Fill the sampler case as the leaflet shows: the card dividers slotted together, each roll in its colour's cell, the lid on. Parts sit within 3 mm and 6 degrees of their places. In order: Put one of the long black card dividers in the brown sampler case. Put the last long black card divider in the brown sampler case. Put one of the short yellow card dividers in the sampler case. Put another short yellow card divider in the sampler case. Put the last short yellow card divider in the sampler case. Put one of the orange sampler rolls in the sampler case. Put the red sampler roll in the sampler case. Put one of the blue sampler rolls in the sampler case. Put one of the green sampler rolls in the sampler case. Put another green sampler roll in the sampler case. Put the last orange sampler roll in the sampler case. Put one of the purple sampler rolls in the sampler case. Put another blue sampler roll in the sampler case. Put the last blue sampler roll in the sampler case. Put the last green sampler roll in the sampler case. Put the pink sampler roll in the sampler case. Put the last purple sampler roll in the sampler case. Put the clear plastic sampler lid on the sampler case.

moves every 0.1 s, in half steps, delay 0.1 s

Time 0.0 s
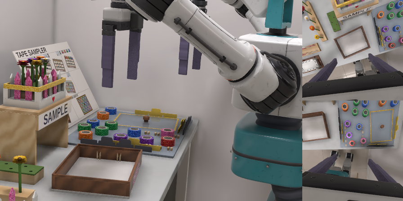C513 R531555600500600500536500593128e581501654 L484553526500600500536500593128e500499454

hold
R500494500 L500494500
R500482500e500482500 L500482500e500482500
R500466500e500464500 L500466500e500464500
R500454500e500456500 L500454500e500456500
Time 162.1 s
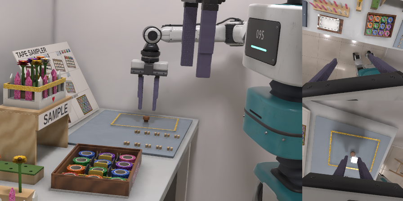C513 R501602664500600500599500488039e576528665 L523535471500600500486500599128e566481411

R500500506502502501500
hold
hold
R498516499
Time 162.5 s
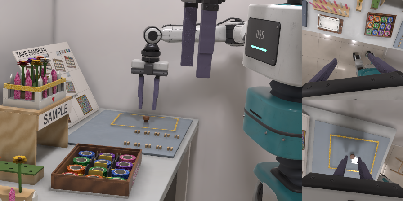C513 R501602665500600500599500487039e576528665 L522535471500600500486500599128e566481411

R498532499
R499538497
R499534497
R500530500
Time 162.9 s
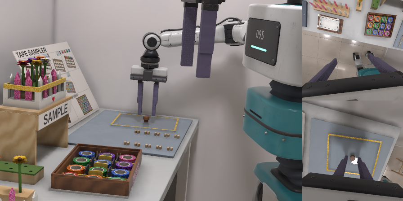C513 R501609664500600500599500488039e575527665 L522535471500600500486500599128e566481411

R500524500
R500514500
hold
hold
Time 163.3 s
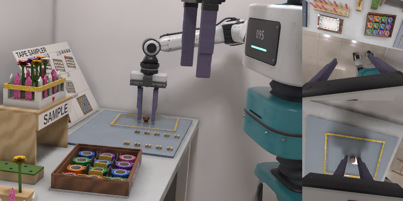C513 R501612665500600500599500487039e574527665 L522535471500600500486500599128e566481411

R500500500500500500476
hold
hold
hold
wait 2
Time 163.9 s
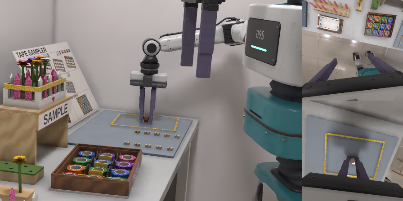C513 R501612665500600500599500487023e574527665 L522535471500600500486500599128e566481411

R500496500
R500474500
R499450497500498500490
R495436481500492500500
R493434458500486500500
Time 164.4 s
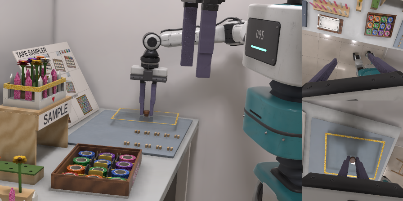C513 R501603663500600500600500490023e575527665 L523535471500600500486500599128e566481411

R486448430500476500500
R482466409498468499500
R480474398499466497500
R480476398500466500500
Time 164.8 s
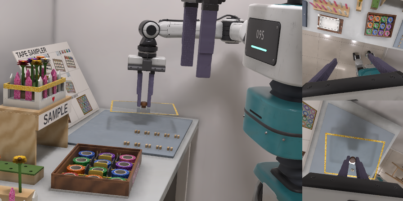C513 R497595645500600500599500512023e569525665 L522535471500600500486500599128e566481411

R480476396500464500500
R480476396498464499500
R478478397498464499500e437472480
R478482397497464501500e433466474
